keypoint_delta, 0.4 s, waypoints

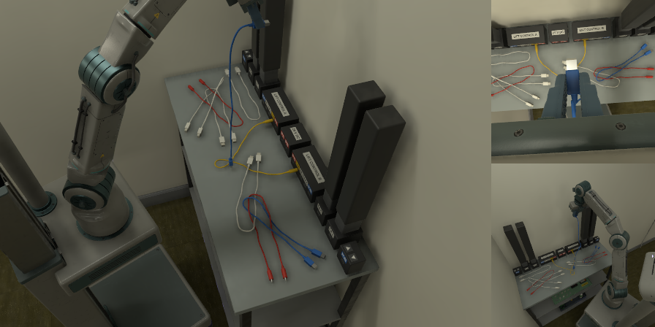R 28 574 885, 35 93 11, 30 0 -95, 14. Base. Camera 1168, 0 78 62, 100 0 0

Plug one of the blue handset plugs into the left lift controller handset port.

R460538649506498488498498515 B500500500
